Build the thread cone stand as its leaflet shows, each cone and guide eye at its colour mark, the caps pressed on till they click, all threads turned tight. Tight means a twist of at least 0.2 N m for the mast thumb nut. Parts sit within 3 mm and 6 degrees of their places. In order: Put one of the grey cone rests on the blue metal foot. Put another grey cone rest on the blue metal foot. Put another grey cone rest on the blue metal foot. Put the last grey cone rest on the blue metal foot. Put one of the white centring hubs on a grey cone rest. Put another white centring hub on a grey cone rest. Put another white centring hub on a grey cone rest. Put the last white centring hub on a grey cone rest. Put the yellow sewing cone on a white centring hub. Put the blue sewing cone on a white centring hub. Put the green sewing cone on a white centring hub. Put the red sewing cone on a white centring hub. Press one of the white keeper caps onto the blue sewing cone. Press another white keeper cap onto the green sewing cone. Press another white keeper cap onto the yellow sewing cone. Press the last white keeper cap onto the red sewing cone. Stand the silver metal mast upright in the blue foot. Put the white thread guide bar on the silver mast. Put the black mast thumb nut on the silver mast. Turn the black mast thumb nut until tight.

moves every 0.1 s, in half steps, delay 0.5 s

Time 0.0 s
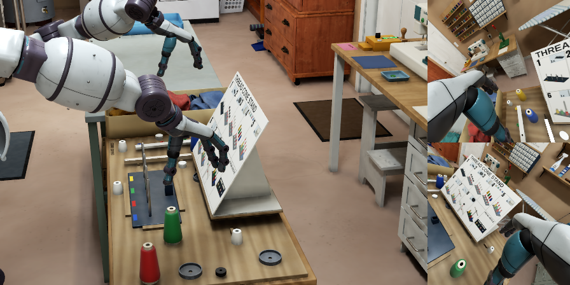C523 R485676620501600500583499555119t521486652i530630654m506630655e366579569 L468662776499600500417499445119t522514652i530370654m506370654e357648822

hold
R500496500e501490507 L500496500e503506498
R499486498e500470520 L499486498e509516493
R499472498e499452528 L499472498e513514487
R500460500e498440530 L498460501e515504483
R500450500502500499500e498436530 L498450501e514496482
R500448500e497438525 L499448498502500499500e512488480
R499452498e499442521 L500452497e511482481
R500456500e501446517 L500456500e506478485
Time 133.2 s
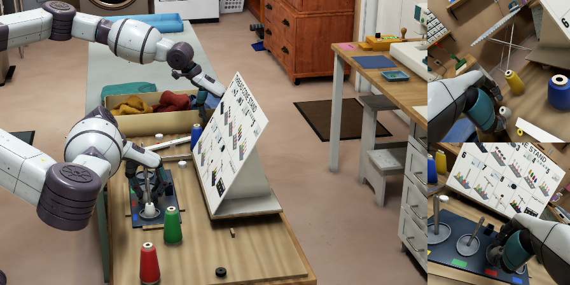C523 R448722678502600502600498499020t522537653i534576655m508578655e421662561 L495718801499600500401499515039t521472653i533412655m509412654e361633824

Rt500497500
Ri500501500m501501500
hold
hold
R500474500
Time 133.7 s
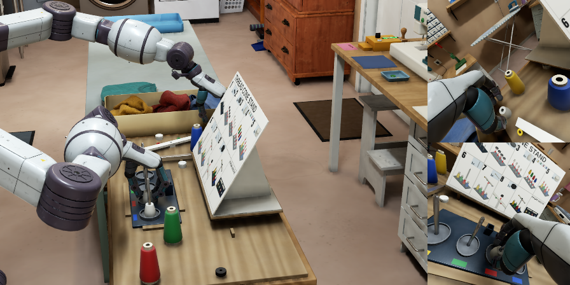C523 R448722678502600502600498499031t521532653i534582655m508584655e421662561 L495718801499600500401499515039t521472653i533412655m509412654e361633824

R501444502
R501416502e514458502
R500404500e516448505
R500400500e516448505
R500408497e512454503
R501430479498498501500e498462481
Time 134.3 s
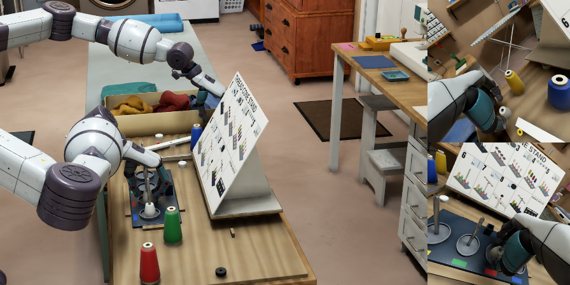C523 R448720678502600502600498499035t521530653i534585655m509586655e421661561 L495718801499600500401499515039t521472653i533412655m509412654e361633824

R501452456498492501500e480466455
R499472427498488501500e457474419
R500480406500486500500e436476395
R500484396500484500500e419474383
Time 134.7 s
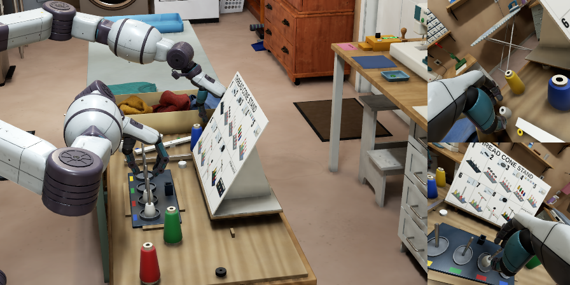C523 R448701678502600502600498499035t521530653i534585655m509586655e424652561 L495718801499600500401500515039t521472653i533412655m509412654e361633824

R499490394500484500500e409474386
R500492396498486501500e404474393
R500496396500486503500e396476399
R500496396501484502500e387474408
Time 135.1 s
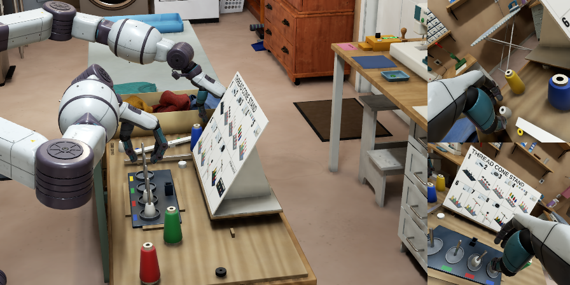C523 R448690669501600501600499504035t521530653i534585655m509586655e420645552 L494718802499600500401499515039t521472653i533412655m509412654e361633824

R499500394500484500500e384474416
R500500393500484500500
R500506393500486503500
R501508400500486503500
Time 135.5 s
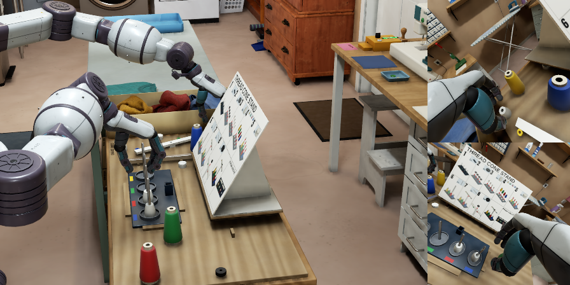C523 R448687647502600500599498515035t521530653i534585655m509586655e402639528 L494718801499600500401499515039t521472653i533412655m509412654e361633824

R501510410500486500500
R501512436500490500500
R500512464
R500508487
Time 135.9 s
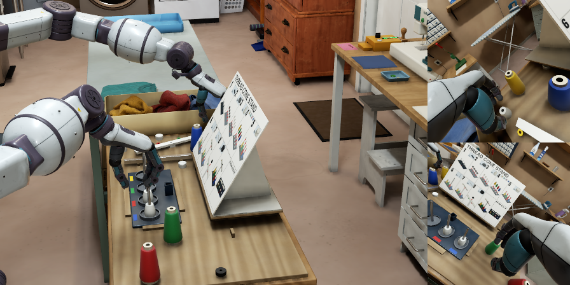C523 R448687625501600500596499527035t521530653i534585655m509586655e378634510 L495718801500600500401500515039t521472653i533412655m509412654e361632824

R502502496500500500500
hold
R500500500
L500500500
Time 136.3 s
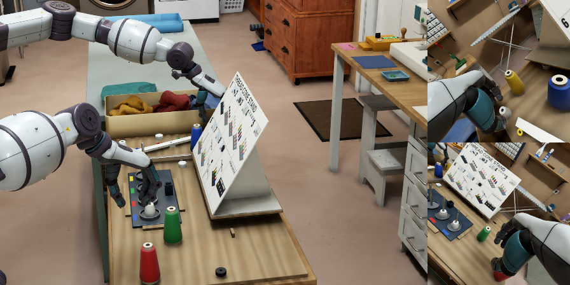C523 R447689606500600500593500536035t521530653i534585655m509586655e358629501 L494718801500600500401500515039t521472653i533412655m509412654e361632824

L503510500
L506522501
L506532501
L504536499
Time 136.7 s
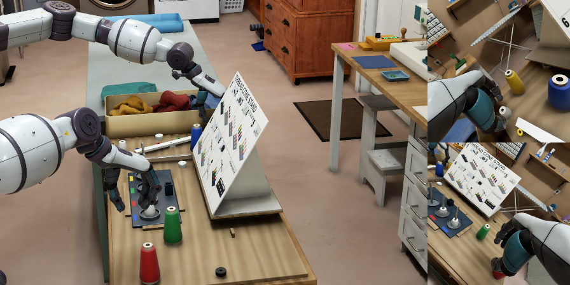C523 R448690605500600500593500536035t521530653i534585655m509586655e356629501 L495718801499600500401499515039t521472653i533412655m509412654e361632824

L502530499
L500520500
L498510501
hold
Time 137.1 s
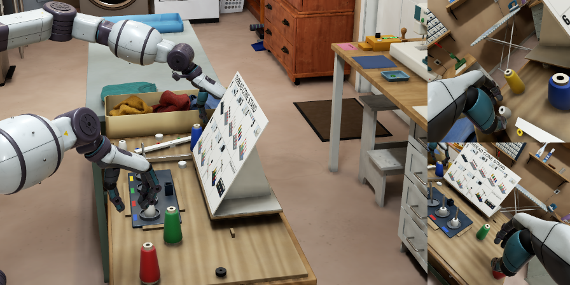C523 R447690605500600500593500536035t521530653i534585655m509586655e356629501 L495720802499600500401499515039t521472653i533412655m509412654e362633824

hold
Lt500499500i500501500m500502500
Lt500496500i500505500m500505500
hold
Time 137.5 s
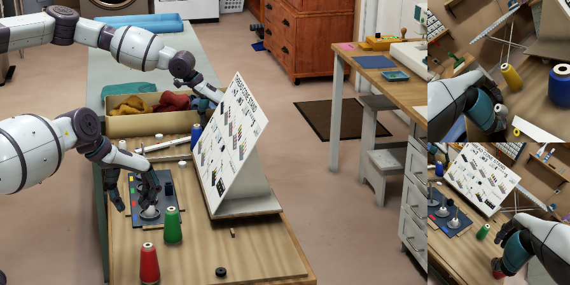C523 R448690605500600500593500536035t521530653i534585655m509586655e356629501 L496726801499600500401499515039t521472653i533412655m509412654e363636823

Lt500496500i500505500m500505500
Lt500496500i500505500m500505500
Li500505500m500505500
Lt500496500i500505500m500505500
Lt500496500i500505500m500505500
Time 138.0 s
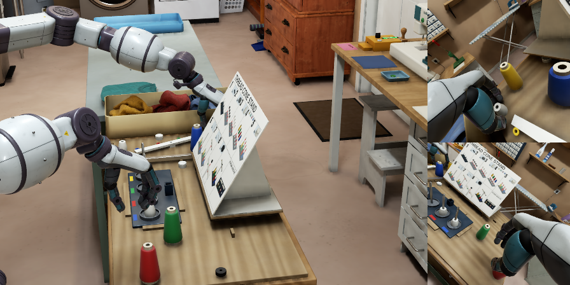C523 R447690605500600500593500536035t521530653i534585655m509586655e356629501 L495727801499600500401499515035t521470653i533415655m509415654e363637823

Lt500496500i500505500m500505500
Lt500499500i500501500m500501500
Lt501494498i500502499m500502498
Lt501489497i499503498m500504497
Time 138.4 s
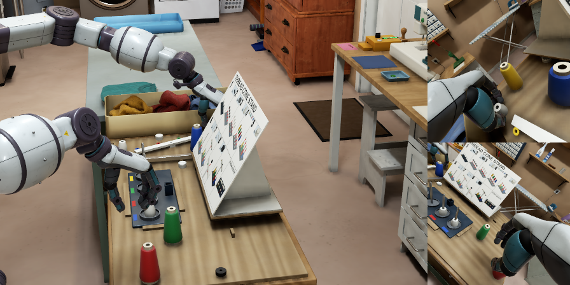C523 R447690605500600500593500536035t521530653i534585655m509586655e356629501 L495727801499600500401499515025t521466653i533421655m509421655e363637823

Lt501488497i499505498
Li499506498m500506498
hold
hold
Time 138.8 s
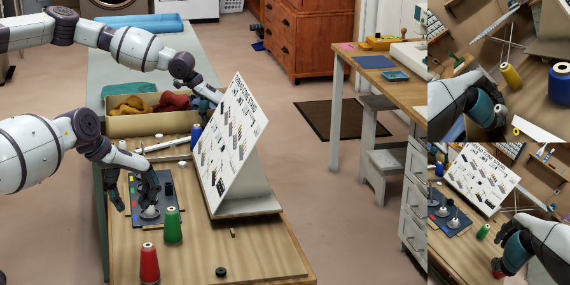C523 R447690605500600500593500536035t521530653i534585655m509586655e356629501 L495726801500600500401500515021t521465654i534423655m509424655e363637823

L500474497
L498446494
L487424480e483462514
L474422460e475460517
